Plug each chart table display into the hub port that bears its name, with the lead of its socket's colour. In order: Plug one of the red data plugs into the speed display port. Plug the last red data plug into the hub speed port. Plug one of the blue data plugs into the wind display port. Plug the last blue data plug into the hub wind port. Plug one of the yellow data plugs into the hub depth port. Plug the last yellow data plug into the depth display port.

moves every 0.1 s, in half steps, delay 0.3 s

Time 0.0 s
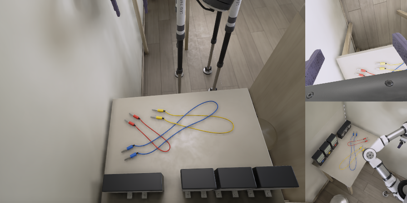C561 R469618422500600500600500498110e546582381

hold
B505499501
B516496504
B532492507
B545489510
B553488511
B555488512
B550489511
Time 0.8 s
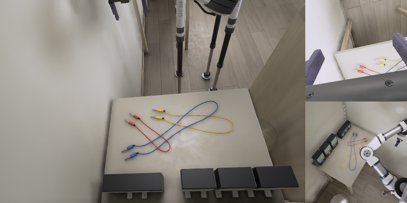C561 R468618412500600500600500499110e546582375

B539491509
B524494505
hold
hold
hold
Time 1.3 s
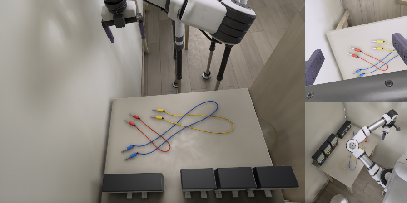C561 R467618382500600500600500503110e546583348

hold
hold
hold
hold
R499504488502498501460
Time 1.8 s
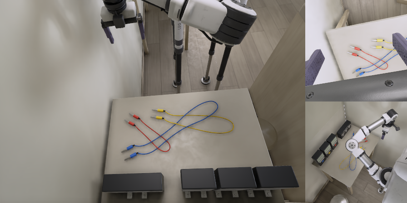C561 R467618382500600500600500503110e546582346

R499512470504496502460
R499528448506492501460
R500542428509486500500
R501558418515478501460
R500566415521470504460
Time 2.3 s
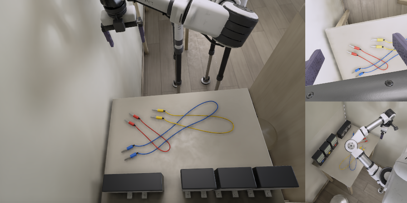C561 R466620378500600502600500505106e547584345

R498570420525462508460
R497570427529458510500
R496568433529456513500
R494566436529454514500
R493566438527454518500
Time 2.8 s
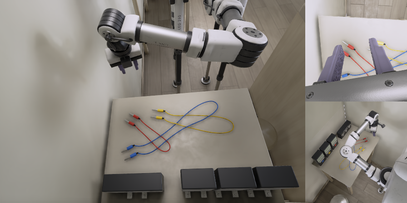C561 R466638356492597522594500535030e559602338

R494570436526454520500
R493576434523456521500
R492582431519460521500
R491588433515466519500
R492592436511474514500
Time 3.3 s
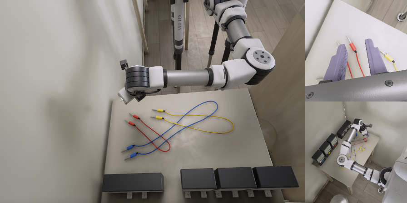C561 R464657339465586537572500570030e572623338

R493588447506482510500
R494576463504488506500
R495554479
R497534492499498502500
R498516499
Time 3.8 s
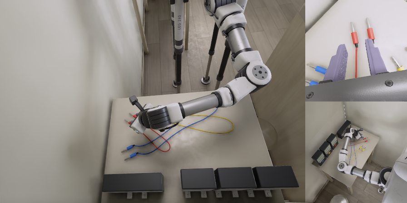C561 R462678325448578535555499583030e576638340

hold
hold
hold
hold
R492508507
R481518515
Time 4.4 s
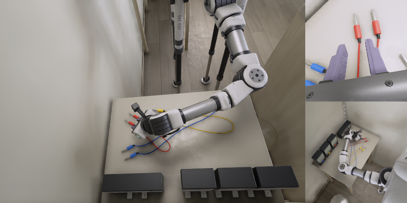C561 R461684323446577535554500584030e575643341

R472530524
R468536524
R472540520
R477536515
R485528508
R493518505
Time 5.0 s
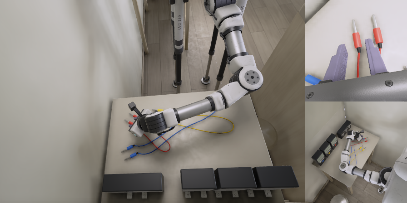C561 R456690327446577535554500584030e572646342

R496510503
hold
R500500500
R501500498500500500470
hold
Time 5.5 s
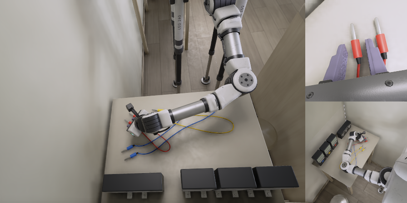C561 R452696330446577535554500584030e569649342

R500500500
hold
hold
hold
hold
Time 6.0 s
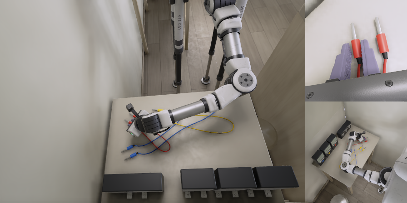C561 R452696330446577535554500584013e569649342

hold
R502486501
R505472498500498500500
R522452493500492500500
R538440488502482501500
R556442477502468501500
R565454473500456500500
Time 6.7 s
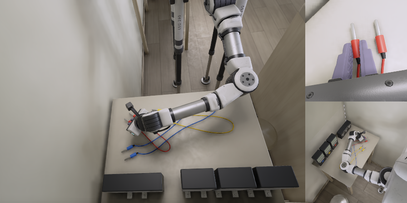C561 R453692330446577534553500585013e570647342

R565468470500448500500
R557480473500446500500e579488525
R550488472500446500500e564492524
R545492473500444500500
R544494475500444500500
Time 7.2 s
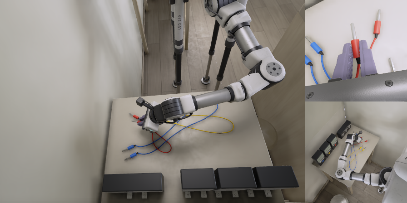C561 R470680322436577509514500599013e593641346

R541494476500444500500
R541496476502442501500
R541498476502442501500e518510514
R542498474500442500500e510520512
R544498475500442500500
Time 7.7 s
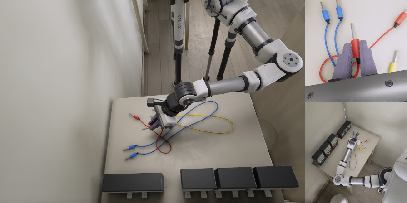C561 R480678316439576479468500595013e603638350

R544500475500442500500
R547500474501442498500
R549500473501444498500
R552502473500444500500
R557504468500444500500
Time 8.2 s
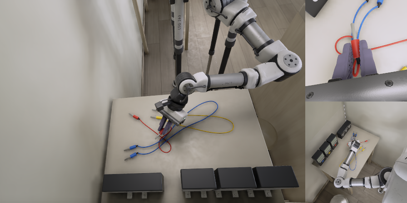C561 R492677309458576451424500565013e606642353

R565506461498444499500
R572510451498448499500
R574514443500454500500
R563518438500468500500
R546518440500484500500
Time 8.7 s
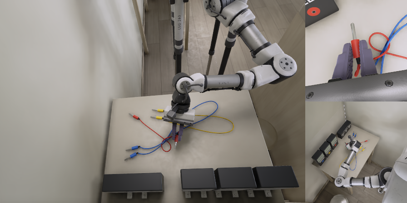C561 R507678300487576437402500519013e603645352

R525516455
R511510470
R503504486
hold
hold
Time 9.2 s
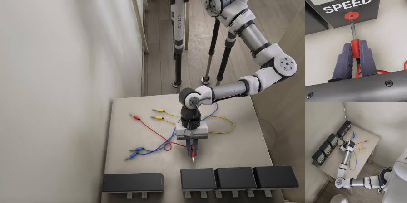C561 R519683286500577436400500499013e605647354

hold
hold
R500502500
R498508499501500498500
R499514497
R499518493
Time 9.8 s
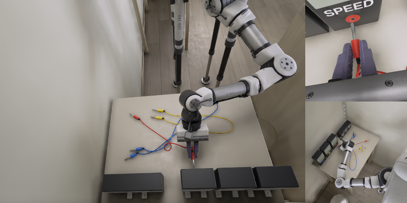C561 R519683285500576436400500500013e604647354

R500520491
R499516488
R500510487
R501504485
R499502484
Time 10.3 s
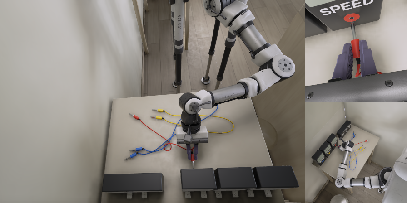C561 R519686283501577436400501500013e604648354

R498500481
R499500479
R501498476
R499498475
R500498469
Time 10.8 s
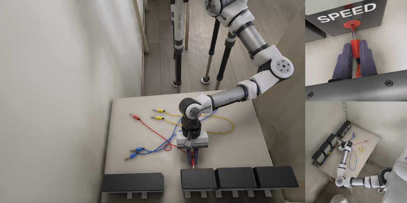C561 R519688279501577436400501500013e602648353

R500498464497500501500
R501498462
R502498461
R501500462
R501498471
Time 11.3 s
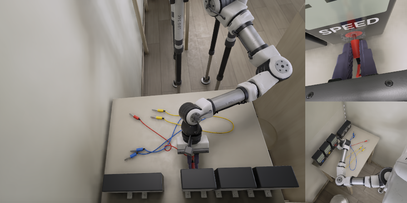C561 R519688275501579438400501499013e600647351

R502498483
R500498491
R501500498
R500500504496500500500
R500498504
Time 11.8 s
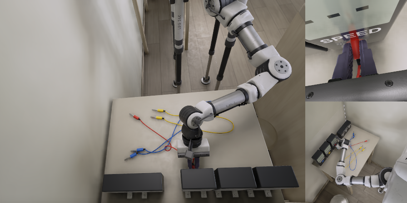C561 R519688272501579438400501499013e599647351

hold
R500498504
hold
R500498504500500500518
R499500502
R499498502
R496488507
R494474517500502500500
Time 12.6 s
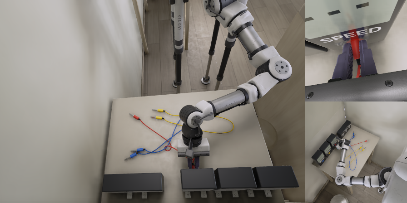C561 R519688272501577436400500500013e600647351

R481456537500506500500
R465444556500516500500
R448450568500534500500e516474499
R437464571500552500500
R437478567500562500500
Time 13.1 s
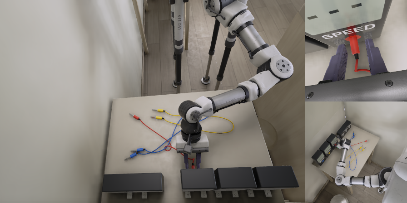C561 R517683276499577436400500502031e600645351

R442486558500566500500
R448492550502568501500
R451496544502570501500
R456498543500570500500
R459500542500570500500
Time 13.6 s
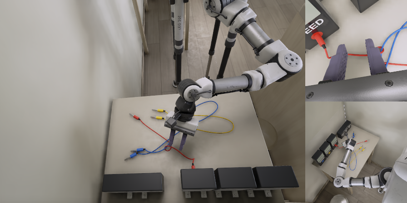C561 R502673294471577443411501546031e606641352

R459502542502568501500
R459502542502568501500
R459504544499570502500
R459504544499570502500
R458508548500568500500
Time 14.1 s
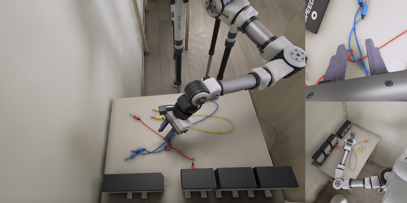C561 R490673306443577472456500590031e609638353

R455510553500568500500
R448518559500566500500
R441524562500562500500
R443534559500550500500
R451538549500536500500
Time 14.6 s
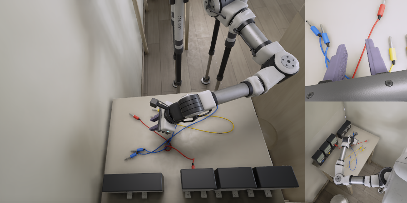C561 R479675319437577511517500598031e599640348

R466534532500518500500
R481526515
R494514504
hold
hold
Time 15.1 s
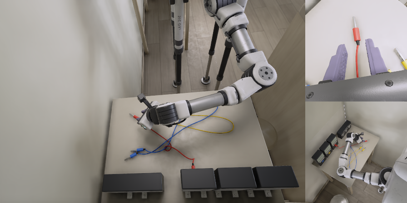C561 R466683332446576535554500584031e583644344

R500500500
R500502500
R494508504500502500500
R487514507
R480526512500502500500
R475534514
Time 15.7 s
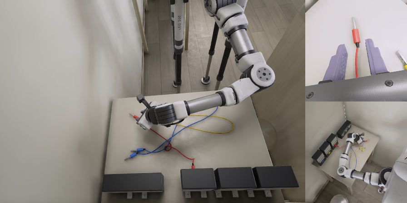C561 R465685333446576535554500584031e582645344

R475538514
R478534513
R487526509
R493518505
R497510501
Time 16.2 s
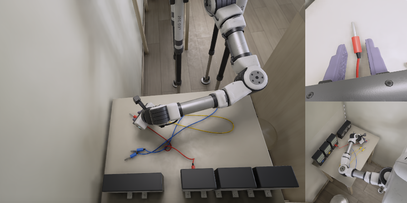C561 R460693336446576536555500583031e578648344

hold
hold
R500498500498500499470
hold
hold
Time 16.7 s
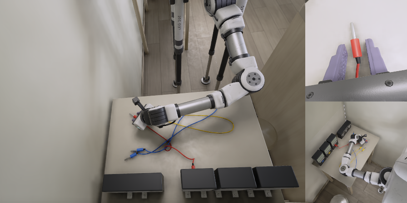C561 R458696337446576536555500583031e576650344

hold
hold
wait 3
R500488500
R501472498502498501500
R506454488502488501500
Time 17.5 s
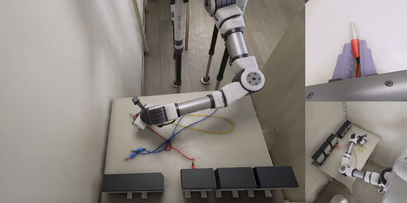C561 R458696337447577535555500583012e576650344

R511444474500472500500
R515446463500458500500e541478503
R517458457500448500500
R515472456500442500500
R516482459500442500500
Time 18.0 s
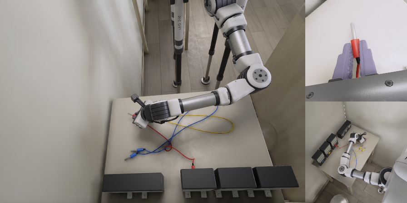C561 R460686334442577527543500590012e580646343

R515486461499442502500
R515490463499440502500e520492505
R514494464500440500500e507502504
R515496465502442501500
R515496465500442500500
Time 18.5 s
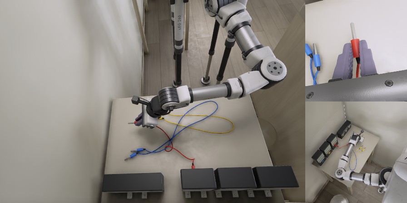C561 R464680322436577494492500600012e590640344

R518496464500440500500
R517498466500440500500
R518500464500440500500
R518500464500442500500
R521500463500442500500
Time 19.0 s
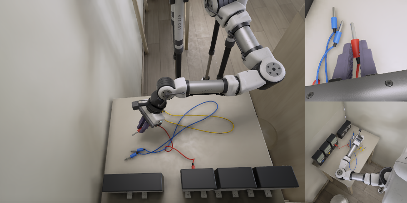C561 R468679313448577462441500581012e589641345

R522502462500440500500
R522504457500440500500
R524506447500442500500
R525508441500446500500
R523512438498458499500
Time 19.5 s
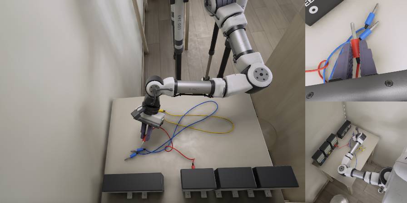C561 R474679301478577440406500533012e577644342

R518514437498474499500
R512512450500488500500
R504510471
R500506487
hold
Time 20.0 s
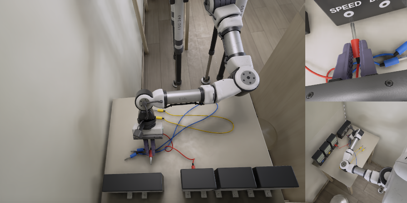C561 R479682287499577436400500502012e569644341

hold
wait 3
R499500502
hold
hold
hold
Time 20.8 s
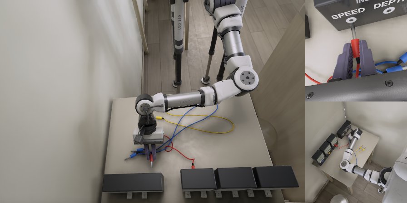C561 R479683284499577436400500501012e568644341

R501508498500496500500
R502514496500494500500
R503520495
R502520492
R501516489
R499510488
R500504487
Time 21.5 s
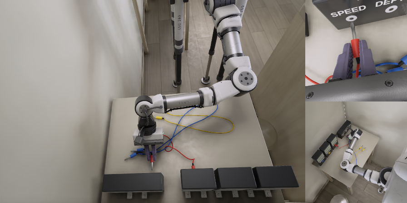C561 R479686284501577436400500499012e567645341

R501502485
R500500482
R499498479
R501498476
R500498473
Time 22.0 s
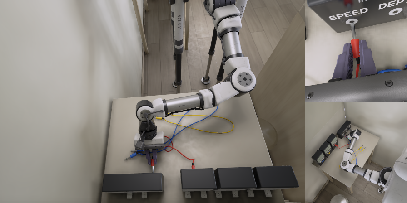C561 R480688281501577436400500499012e567646341

R499498470497500501500
R500498469
R500498469
R501498471
R500498478
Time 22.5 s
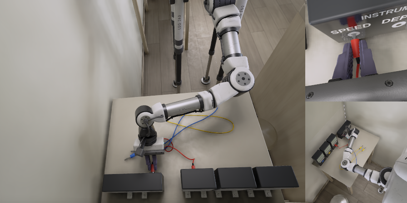C561 R479688275501577437400500498012e565645341

hold
R500498482
R501498489
R502500496
R501500503
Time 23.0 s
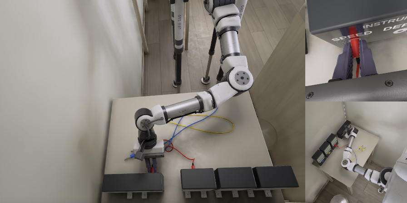C561 R479688273501578437400501499012e564644341

R500498504
hold
R501498503
hold
R500498500500500500500
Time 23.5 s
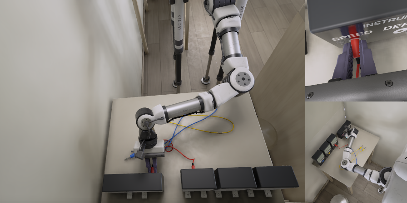C561 R479688273500577436400500499012e565645341

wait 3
R500498504498500499518
R499496506
R499486511
R497472519500502500500
R492460529500520500500
R483462534501540498500
R477472536501556498500
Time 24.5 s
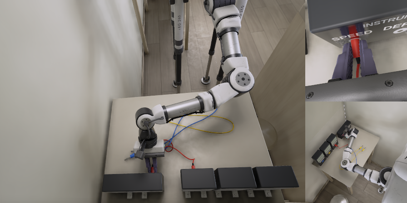C561 R479688274501577436400500499019e565645341

R475484537500564500500
R476492535500568500500
R474498534500568500500
R473504536500568500500
R472508537500566500500
